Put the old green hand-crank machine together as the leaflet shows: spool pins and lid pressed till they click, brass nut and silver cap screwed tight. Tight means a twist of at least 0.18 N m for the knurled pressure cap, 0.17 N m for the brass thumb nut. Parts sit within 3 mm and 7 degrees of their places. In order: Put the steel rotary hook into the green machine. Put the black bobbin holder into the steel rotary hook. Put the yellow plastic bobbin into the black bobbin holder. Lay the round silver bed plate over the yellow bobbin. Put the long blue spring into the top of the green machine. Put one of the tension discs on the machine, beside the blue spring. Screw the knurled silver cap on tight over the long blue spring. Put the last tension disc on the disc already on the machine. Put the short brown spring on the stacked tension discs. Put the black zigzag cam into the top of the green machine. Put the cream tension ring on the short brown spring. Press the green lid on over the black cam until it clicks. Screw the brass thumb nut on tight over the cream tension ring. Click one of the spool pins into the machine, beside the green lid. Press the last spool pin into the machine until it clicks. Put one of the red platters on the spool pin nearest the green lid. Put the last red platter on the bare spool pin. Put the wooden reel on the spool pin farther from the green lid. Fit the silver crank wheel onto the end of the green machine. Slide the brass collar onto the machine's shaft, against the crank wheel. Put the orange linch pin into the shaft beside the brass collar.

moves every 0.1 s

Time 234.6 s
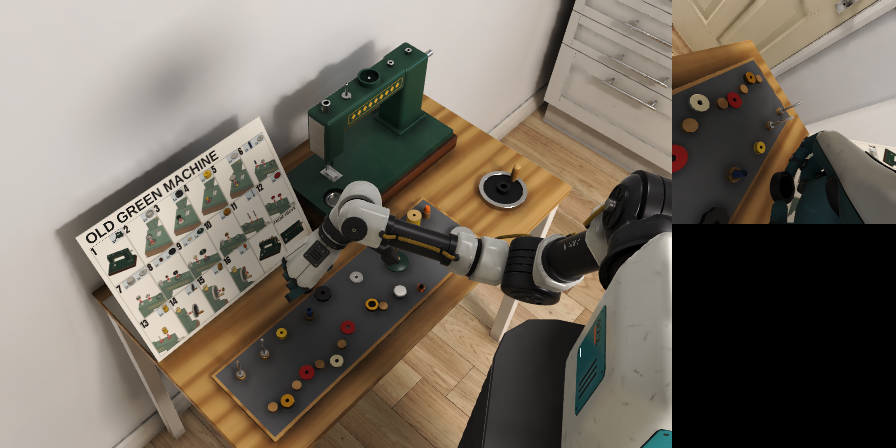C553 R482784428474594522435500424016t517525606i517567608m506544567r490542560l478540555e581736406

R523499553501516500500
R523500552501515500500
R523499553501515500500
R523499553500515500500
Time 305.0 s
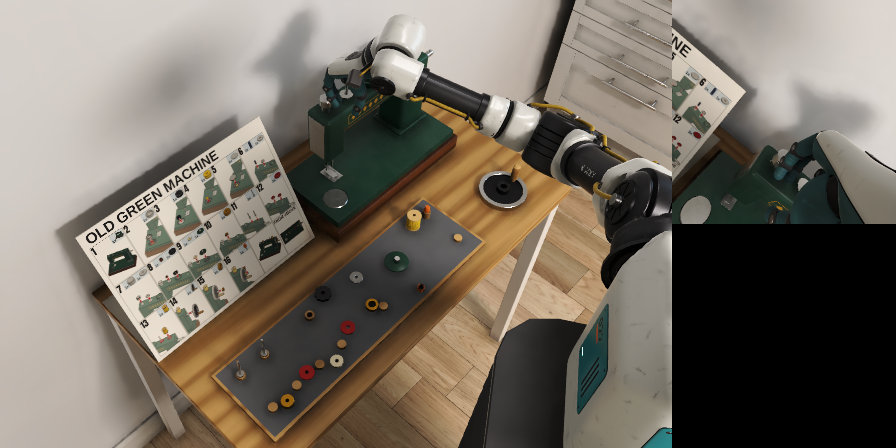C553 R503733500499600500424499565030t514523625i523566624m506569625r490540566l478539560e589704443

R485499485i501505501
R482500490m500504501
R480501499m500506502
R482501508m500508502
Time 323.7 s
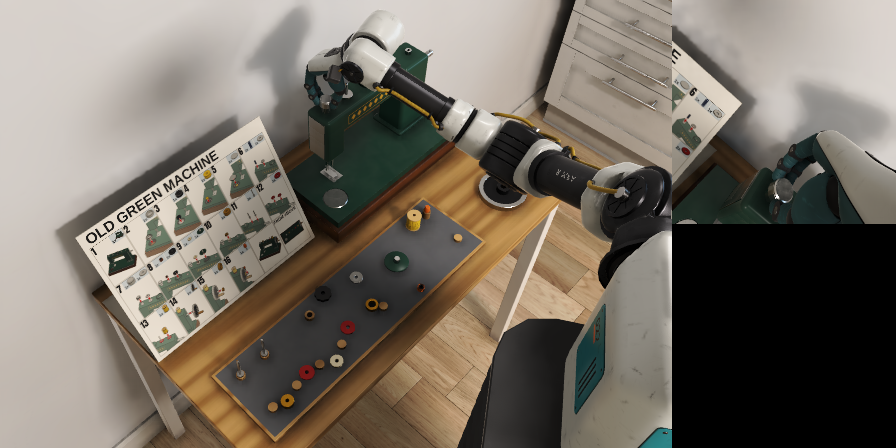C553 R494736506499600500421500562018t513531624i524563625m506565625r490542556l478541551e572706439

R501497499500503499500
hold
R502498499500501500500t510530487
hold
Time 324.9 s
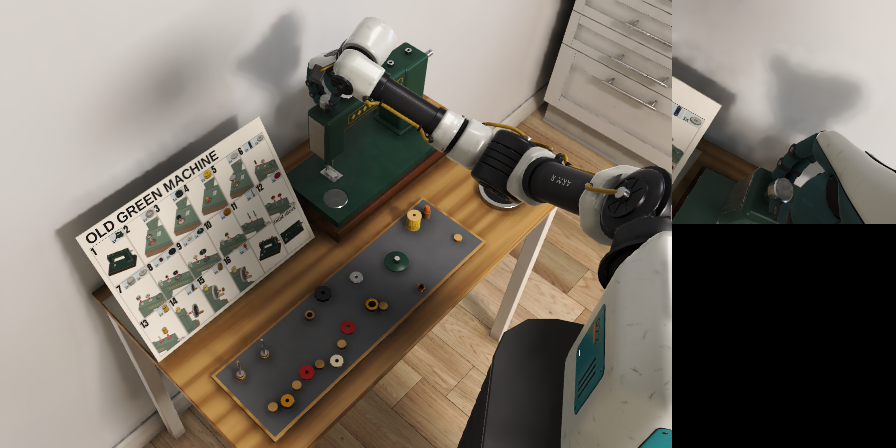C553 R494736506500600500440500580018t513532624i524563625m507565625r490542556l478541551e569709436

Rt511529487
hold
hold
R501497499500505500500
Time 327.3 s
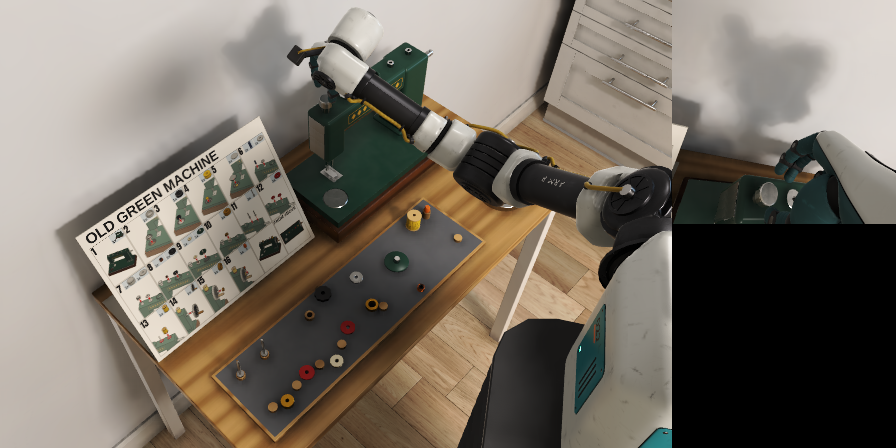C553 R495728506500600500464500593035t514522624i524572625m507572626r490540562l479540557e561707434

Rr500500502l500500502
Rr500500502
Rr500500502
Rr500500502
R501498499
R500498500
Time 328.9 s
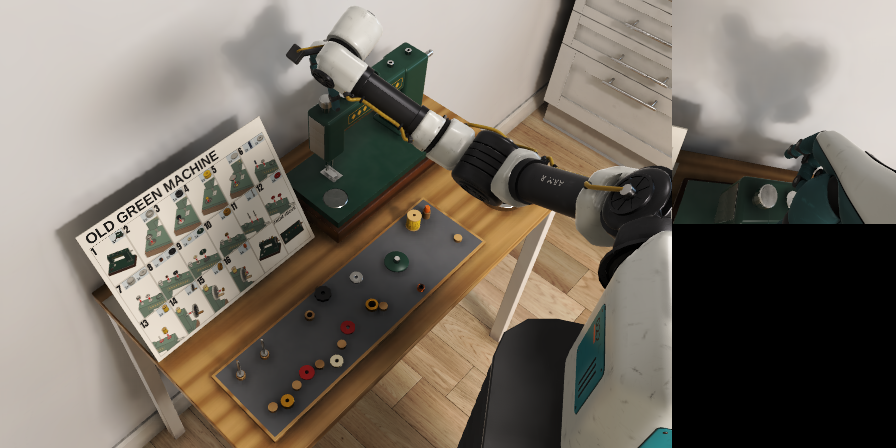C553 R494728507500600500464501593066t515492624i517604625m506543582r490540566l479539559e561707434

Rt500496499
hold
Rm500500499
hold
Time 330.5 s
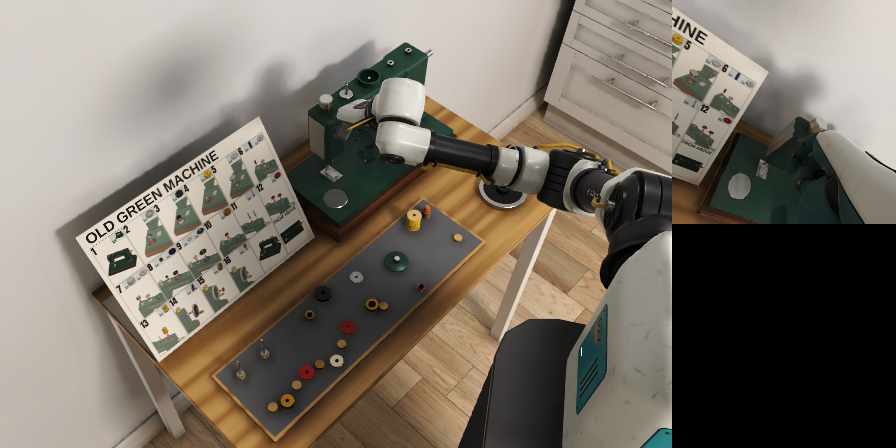C553 R507744476500600500443500582019t516523606i517570607m506543574r490540566l479539559e596716435

R503547468500490500500t501504499i501494498m500500499r500500499
R503547468500490500500t501500500i500502501m500500501r500500501
R503547468500490500500m500500501
R502546469500490500500t500498501
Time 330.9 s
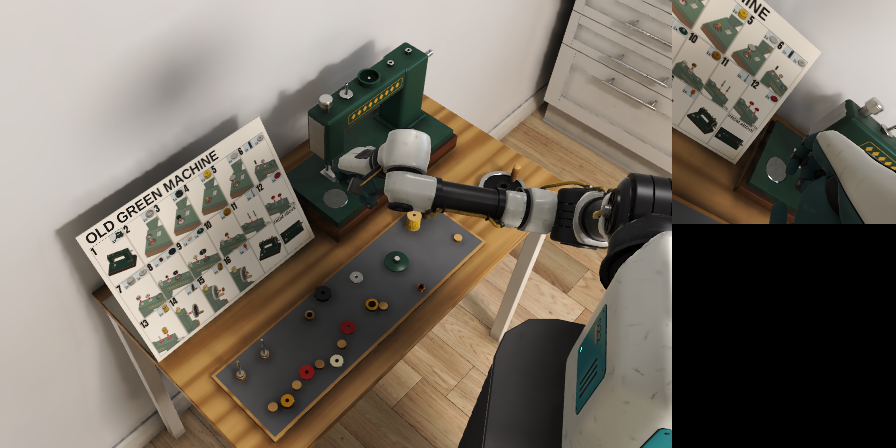C553 R508764464500600500432500573019t517523606i517571607m506543575r490540566l479539559e601726423

R502547469500490500500
R502547469500491500500
R503545470500491500500
R503545470500491500500
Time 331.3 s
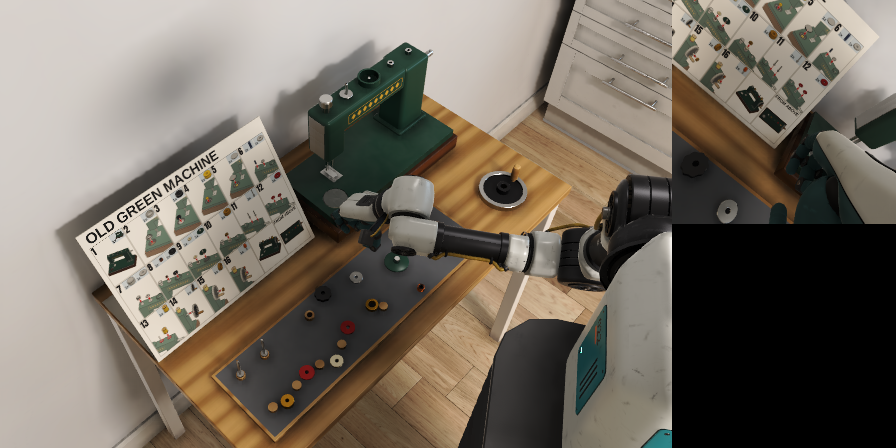C553 R509783452500600500423500563020t517522607i517571608m506543575r490540566l479539559e603735408

R502541475500492500500
R501536481500494500500
R501528488
R500518494
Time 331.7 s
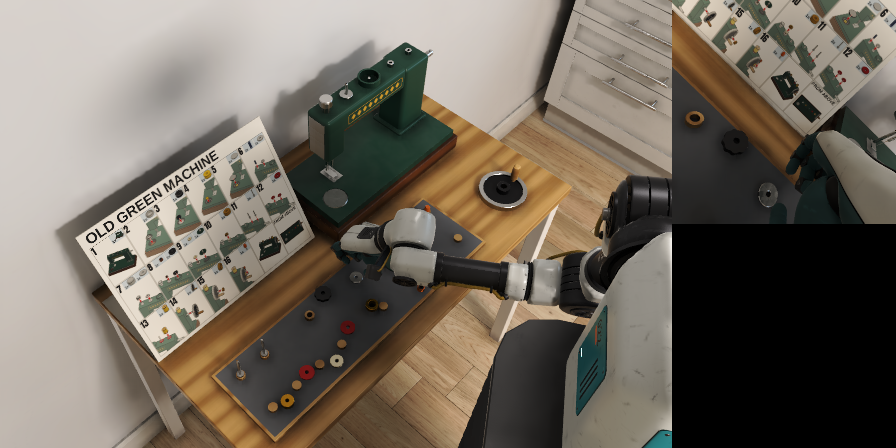C553 R510797445500600500418500558020t517522607i517571608m506543575r490540566l479539559e603739399

R500509498
hold
hold
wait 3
R499499500
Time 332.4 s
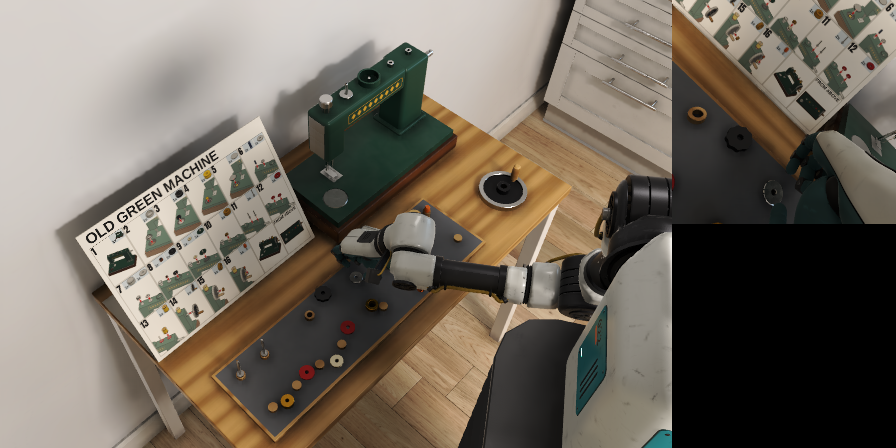C553 R510798445500600500418500558020t517522607i517571608m506543575r490540566l479539559e602740397

hold
R499499500
R499499500
hold
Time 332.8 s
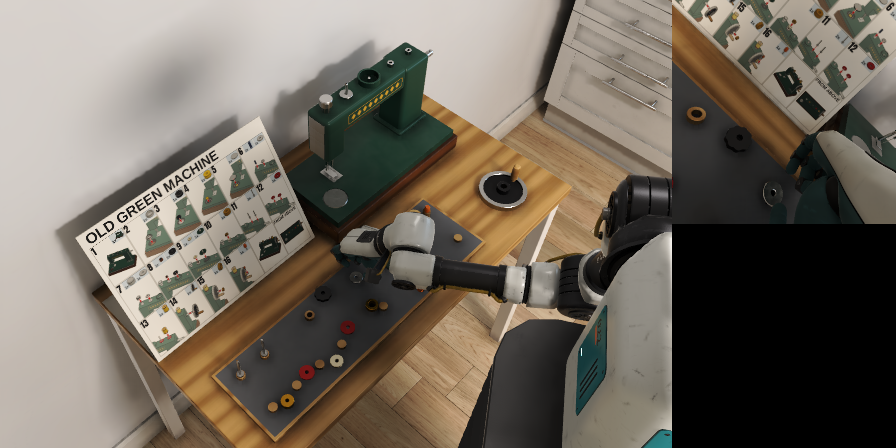C553 R510799445500600500418500558020t517522607i517571608m506543575r490540566l479539559e602740398

hold
R500501499
R500505498500499500500
R500509498
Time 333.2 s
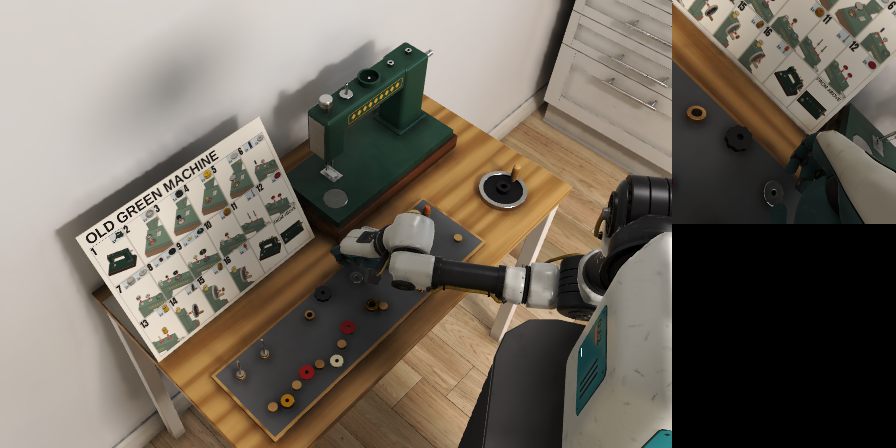C553 R509800445500600500418500557020t517522607i517571608m506543575r490540566l479539559e601740397

R500511499
R500510499
R500507499
hold
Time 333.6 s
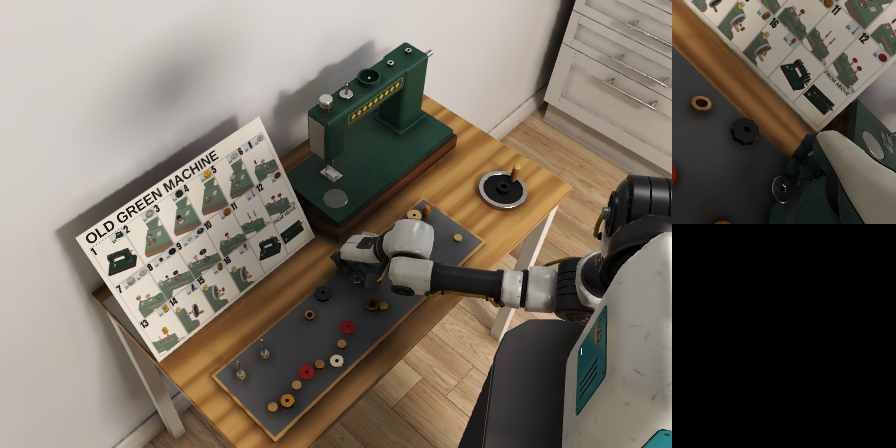C553 R510804445500600500418500557020t517522607i517571608m506543575r490540566l479539559e600740396

hold
hold
R499499499t500505500i500495500
hold
Ri500495500
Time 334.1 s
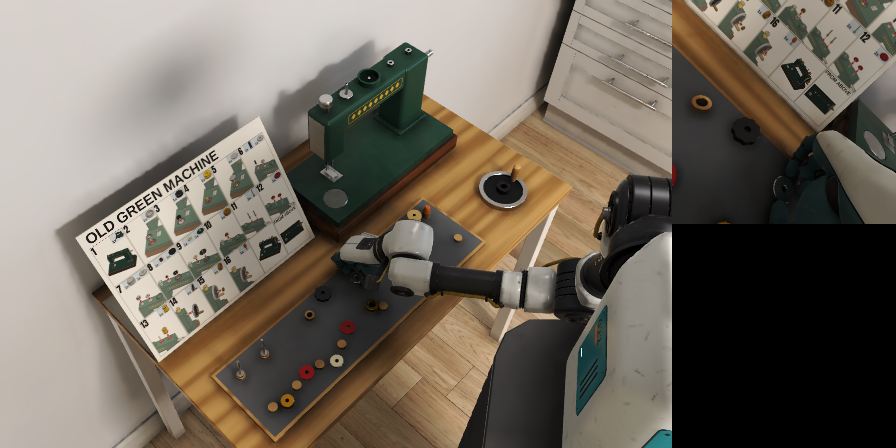C553 R509804445500600500418500557015t517525607i517568608m506543575r490540566l479539559e600740396

R500499499t500502500i500495500
Ri500495500
Rt500498499i500499499
Rt500501498i500498498m500500498r500500498l500500499
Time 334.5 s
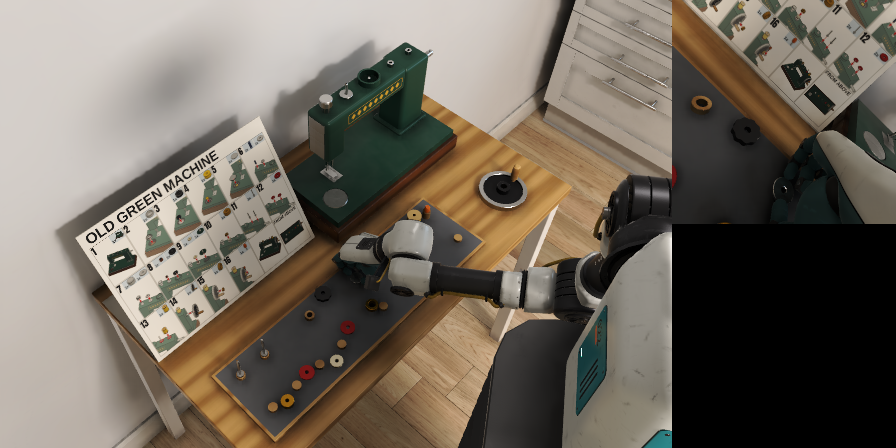C553 R509804445500600500418500557013t517526607i517564608m506543575r490540566l479539559e600740396

Rt500503498m500500497r500500497l501500497
R500495499t501504499i501497499m500500497r500500497
R500491499t501504499m500500497r500500497l501500497
R500483501i501495499m500500497r500500497
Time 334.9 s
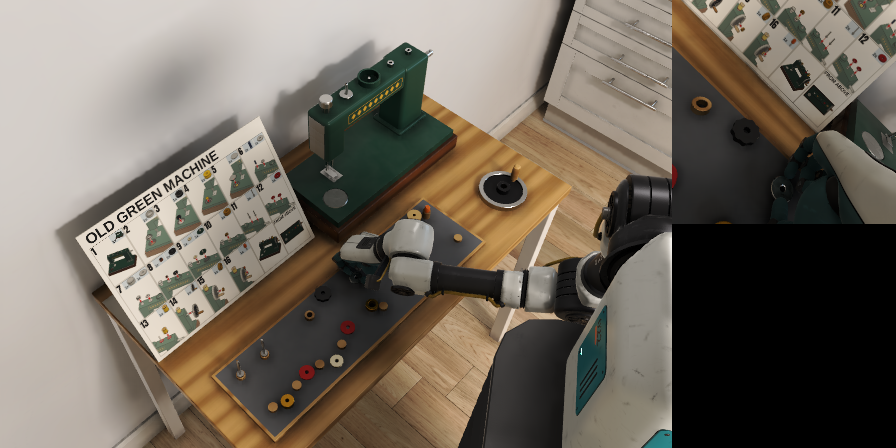C553 R510803445500600500418500557012t518527606i518565607m506543571r490540563l479539556e601740396

R500476503m500500497r500500497l500500498
R499467510m500500497r500500497l500500498
R500463518
R500459527m500500497r500501498l500501498
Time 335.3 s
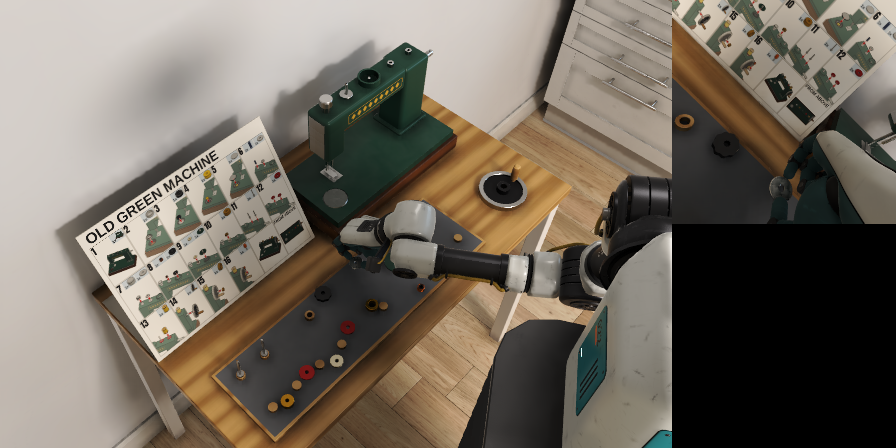C553 R510792449500600500418500557012t518528607i518565608m506543567r491540559l479540554e603737403

R500457532
R499454535
R500454535m500501498r499501499l500501499
R500454535
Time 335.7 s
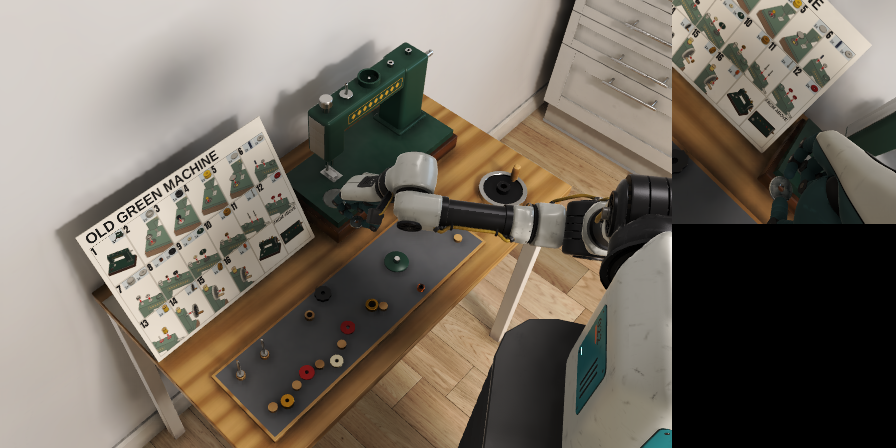C553 R510774463500600500418500557012t518528607i518565608m506544565r490541558l479541552e606727421

R500454535
R500453536i501494498r500501499
R500454535
R499453536
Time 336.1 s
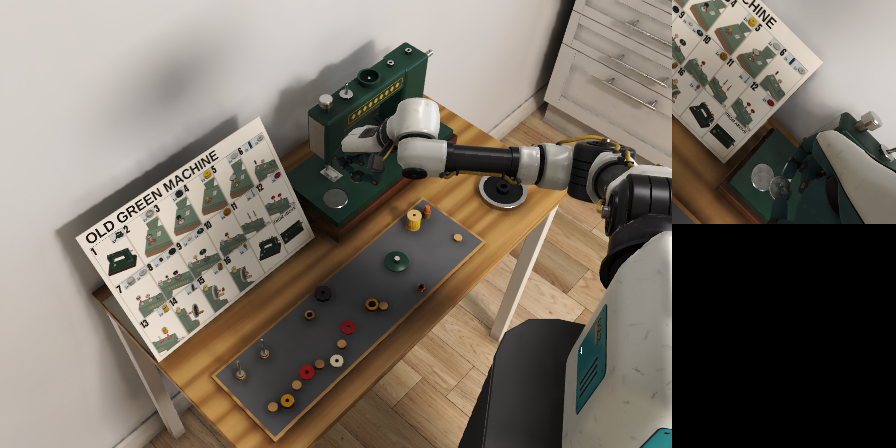C553 R510756478500600500418500557012t518528607i518565608m506544564r490542557l478541552e607710438

R500455535
R500454535
R500455535
R498457537
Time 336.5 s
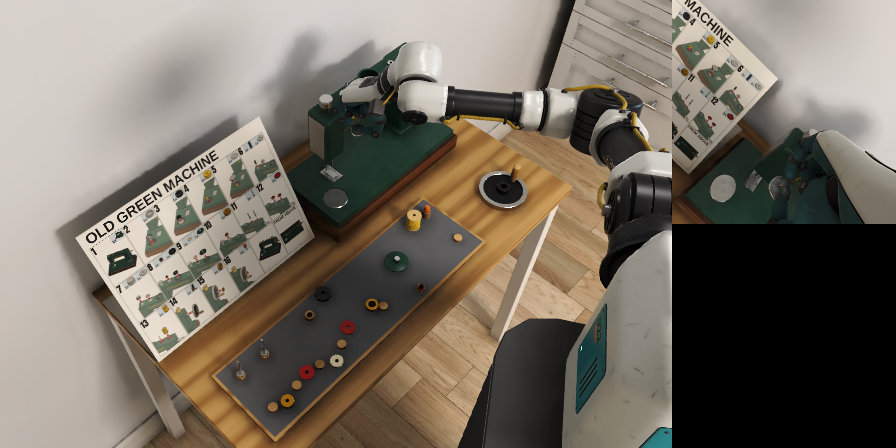C553 R510741490500600500418500557012t518528607i518565608m506544564r490542557l478541552e606693448

R497462538
R493474538
R490484539501501500500
R488496534
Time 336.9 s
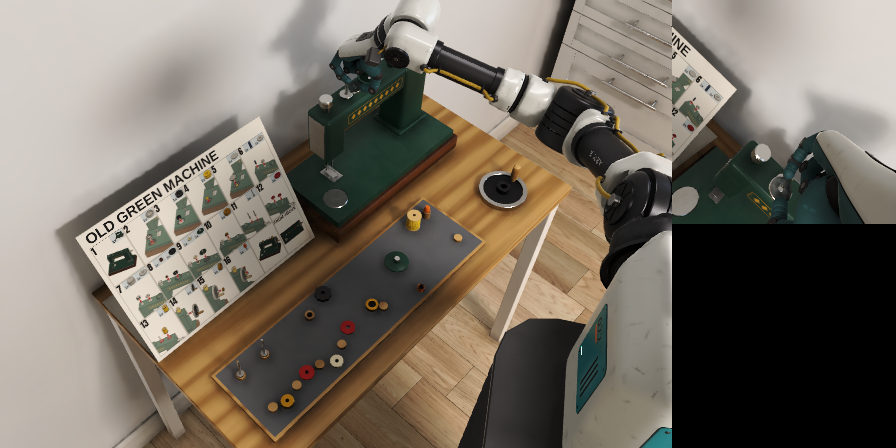C553 R508727509500600499418500557012t518528607i518565608m506544564r490542557l478541552e591696447

R488503529501500500500
R492508518
R496509508
R500506501
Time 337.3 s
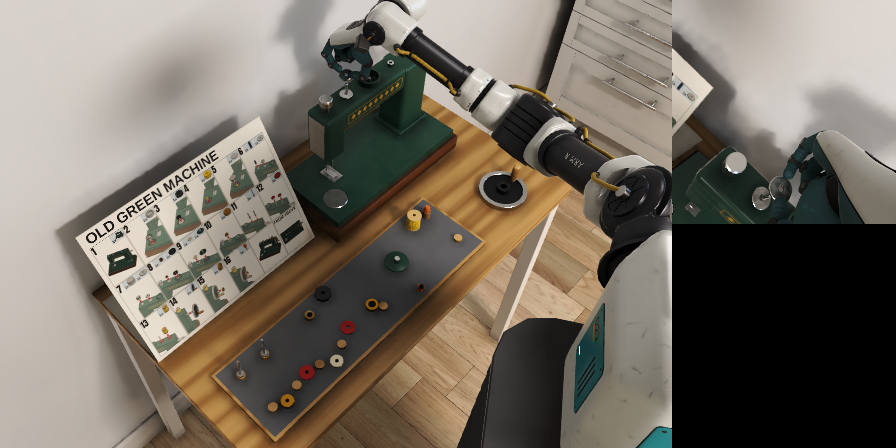C553 R504730518500600499418500557012t518528607i518565608m506544564r490542557l478541552e577698445

hold
hold
hold
hold
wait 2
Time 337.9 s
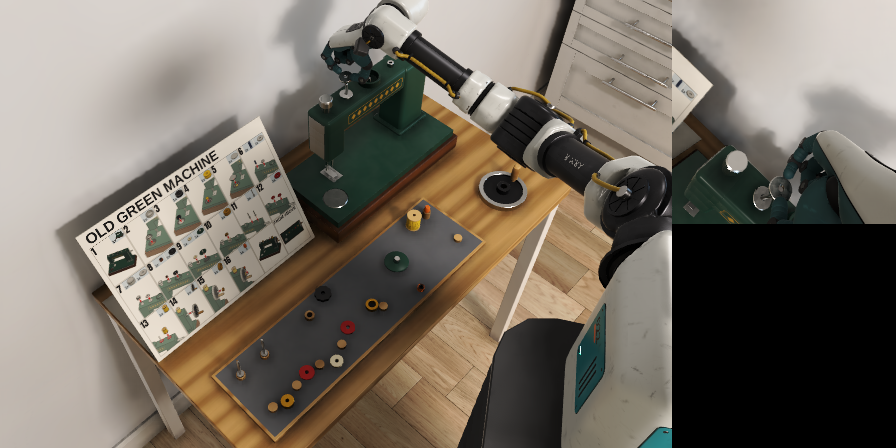C553 R504731518500600500418500557012t518528607i518565608m506544564r490542557l478541552e577698445

R502497498
hold
R502497498
hold
R501498498
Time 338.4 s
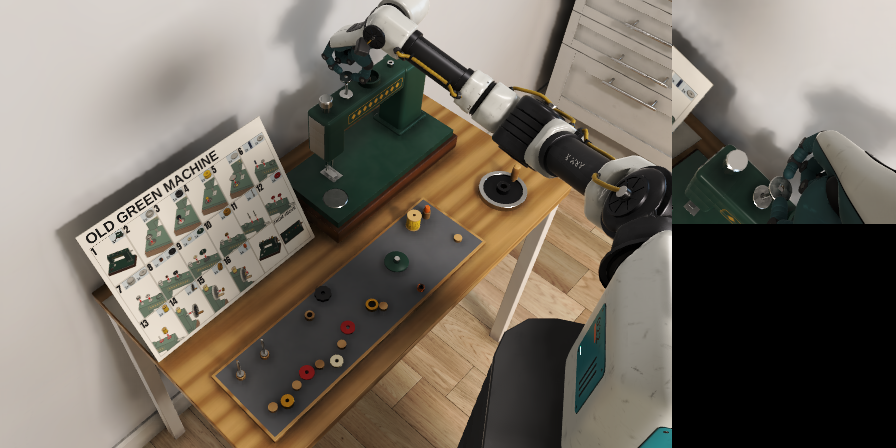C553 R505731518500600500418500557012t518528607i518565608m506544564r490542557l478541552e577698445

hold
R501499498499500500500
R501500499496500503500
R501502499493500506500
R503505500490500509500
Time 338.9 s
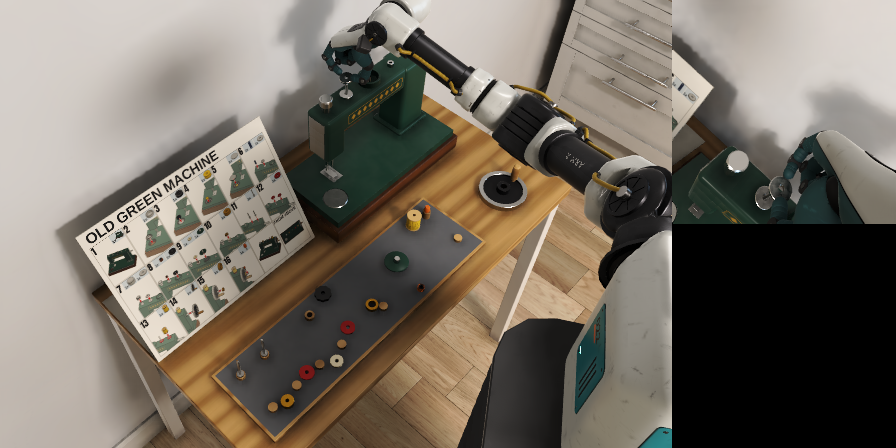C553 R505732518496600495418500557012t518528607i518565608m506544564r490542557l478541552e577697445

R503507500489500510500
R502508500492500507500
R501510499496500504500
R500514497
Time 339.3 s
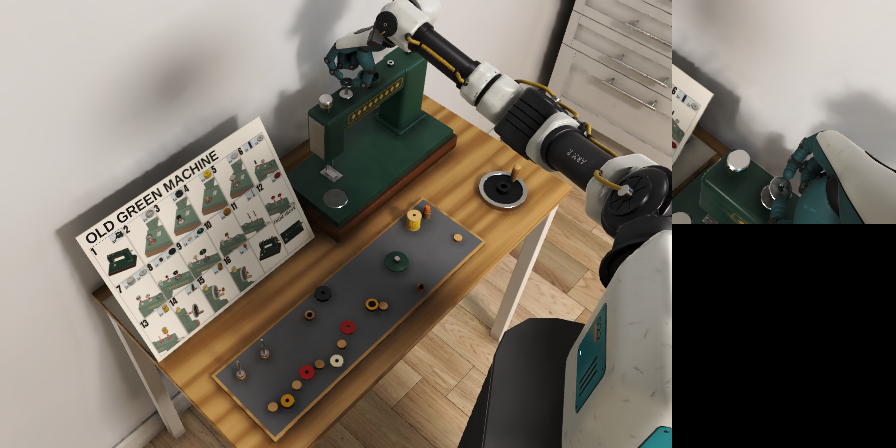C553 R505736518486598484418498557012t518528607i518565608m506544564r490542557l478541552e578696446

R501515498
R501512498
R501507498
Rt499502499i501494496
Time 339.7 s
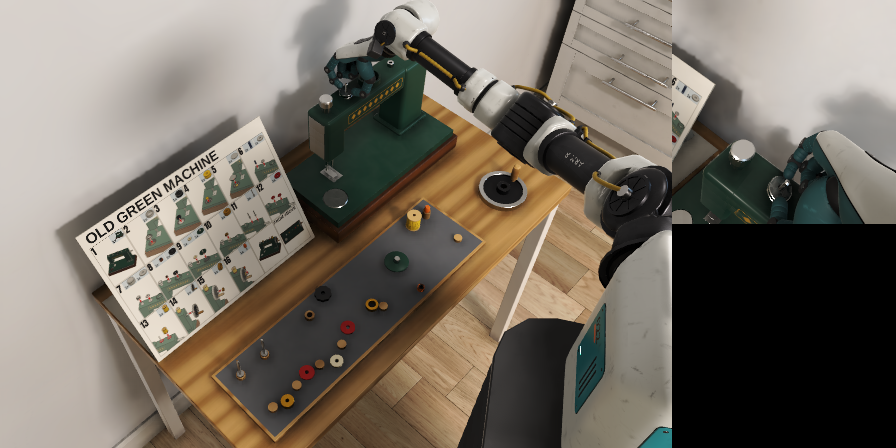C553 R505741518486598484418498557012t518528607i518565608m506544564r490542557l478541552e577697445

hold
hold
hold
hold
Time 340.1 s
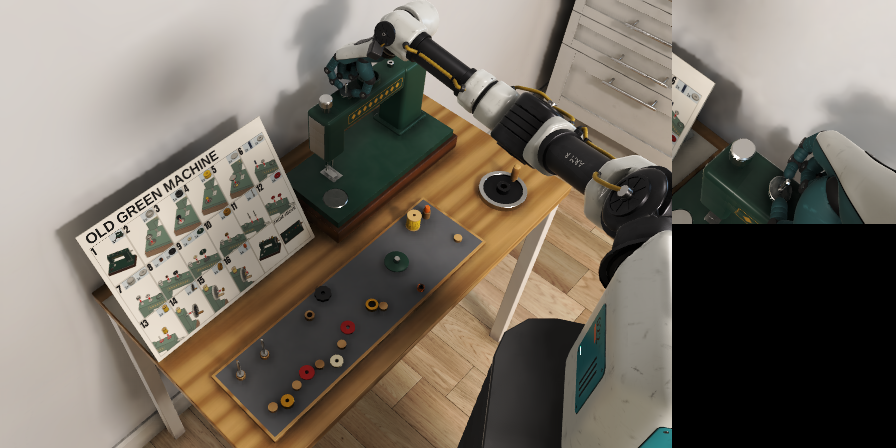C553 R505742518486598484418498557012t518527607i518564607m506544564r490542557l478541552e576697445

Ri500495498
Rt500501499i500497499
R501497498t500499500i501500500
Rt499497500i500502500
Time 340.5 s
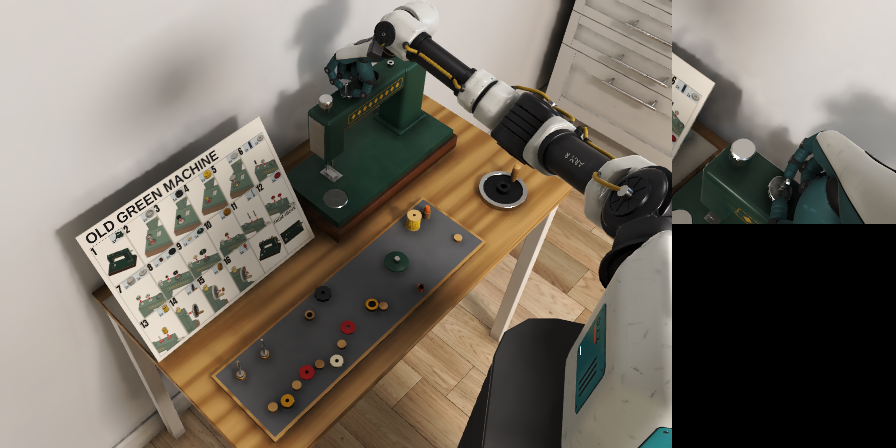C553 R505742518486598484418498557012t518527607i518564607m506544564r490542557l478541552e576697445

R501496498t500495501i500505500
R501493498t499495500i499507500m500499503r500499502l500499502
R502489497i499505500m500500506r500497503
R503483495t499499499m500500506r500499506l500498505
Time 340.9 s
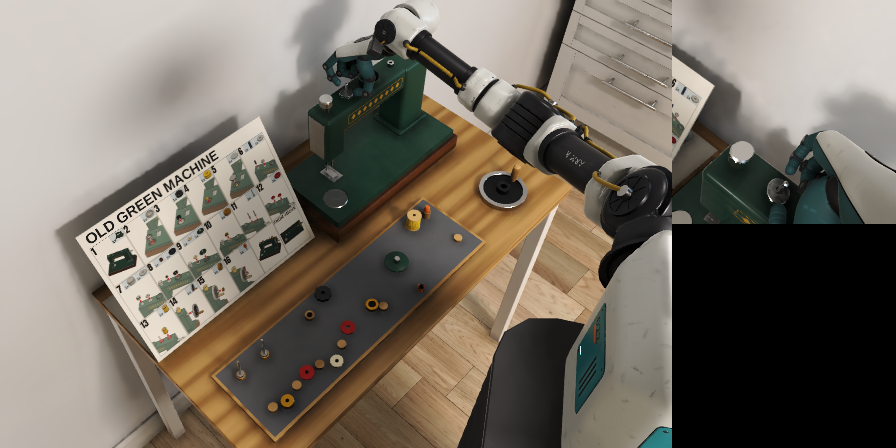C553 R505740518486598484418498558021t517521607i517571607m506544567r490541559l478541553e577697446

R505479492t500500499m500500506r500500505l500499504
R510481484501500500500m500500505r500500503
R515486475501499499500r500500502l501500502
R516496470501498499500r500500502
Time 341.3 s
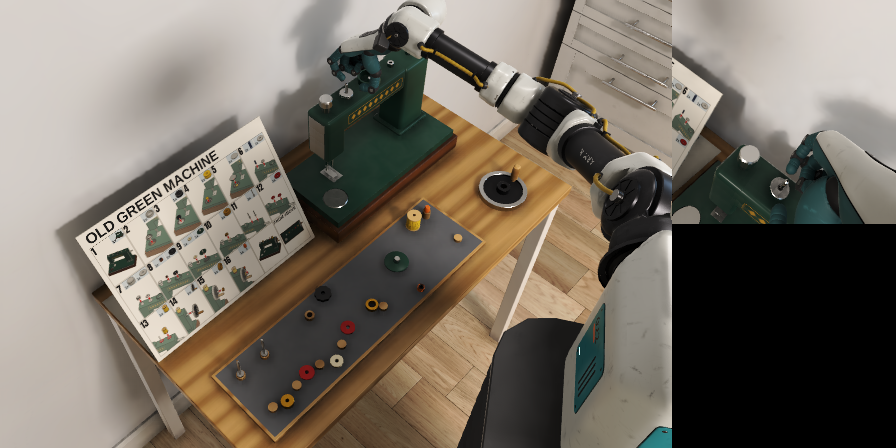C553 R508734513486598485418497557021t517521606i517571607m506544574r490540564l478539557e591695448

R515505470501498499500r500500502l501500502
R513512471501498499500r500500502
R511520471501498499500
R510533470502498498500
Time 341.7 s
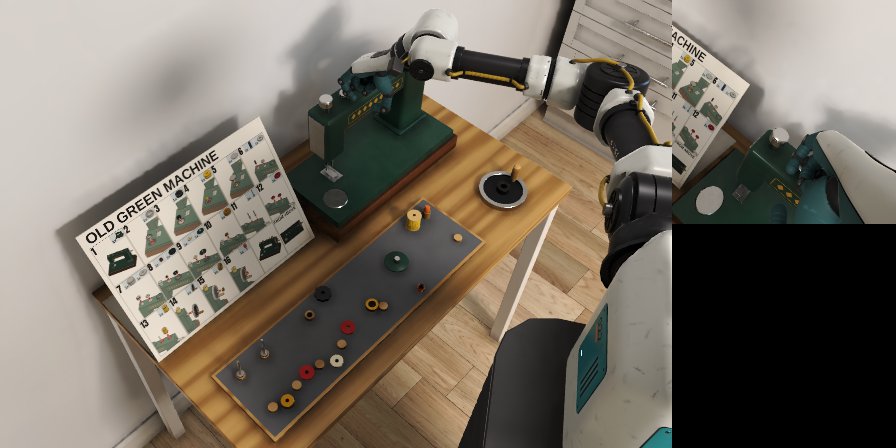C553 R513737503488598487417497555021t517521606i517571607m506544574r490540566l479539559e607683451

R510545469502498498500
R509549470502497498500
R508550470502497499500
R508550470503497498500
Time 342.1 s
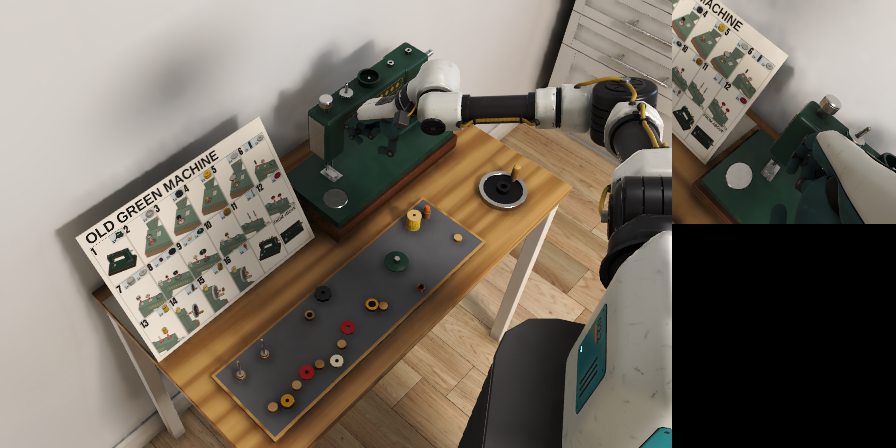C553 R516758490491599489414498552021t517521606i517571607m506544574r490540566l479539559e612692447

R510548469503498498500
R511545467503498498500
R515538463503497498500
R519528458503497498500
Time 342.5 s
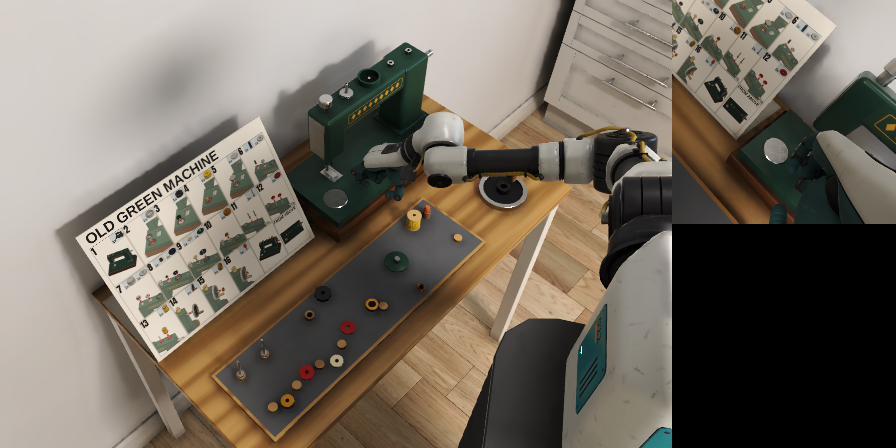C553 R521776477494600493413498549021t517521606i517571607m506544574r490540566l479539559e617708436

R524521453502498498500
R527516450502498498500
R528514449502497498500
R528514449503497498500
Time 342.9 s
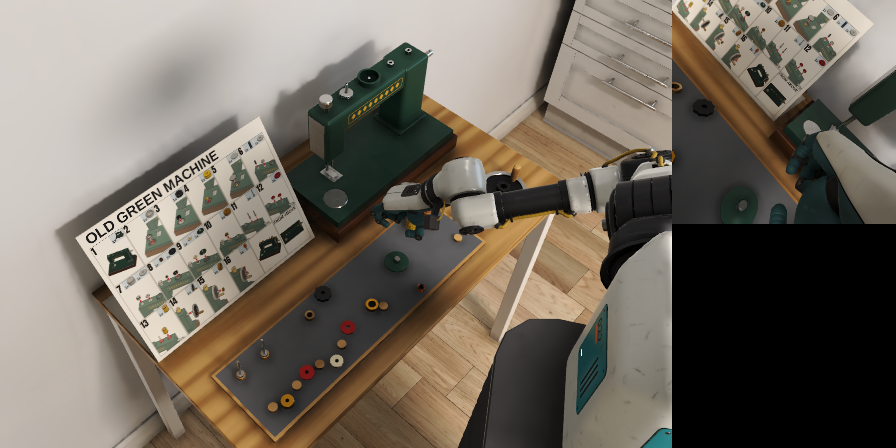C553 R530784460497600496411499546021t517521606i517571607m506544574r490540566l479539559e629711428

R526515453502497498500
R523517457502498498500
R518518467
R511521478501499499500
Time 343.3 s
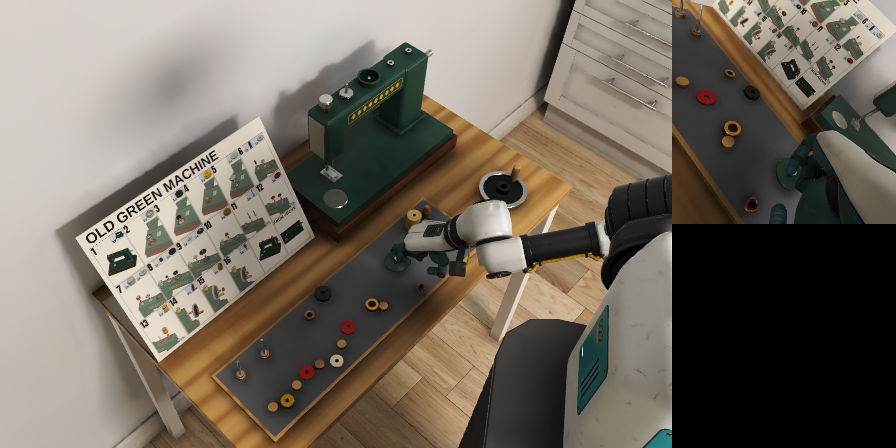C553 R541791440500600500410500543021t517521606i517571607m506544574r490540566l479539559e638718413

R504519489
R500515496
R499509499
hold
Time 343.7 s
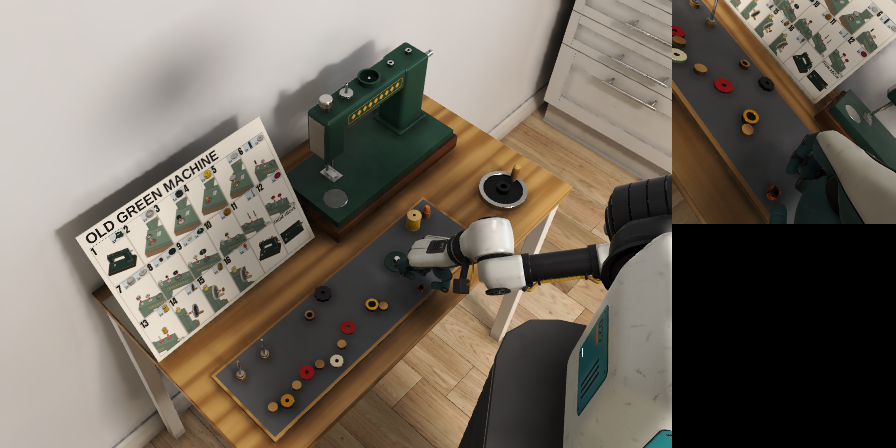C553 R543798438500600500409500543021t517521606i517571607m506544574r490540566l479539559e637723406

hold
hold
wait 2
R498499501
hold
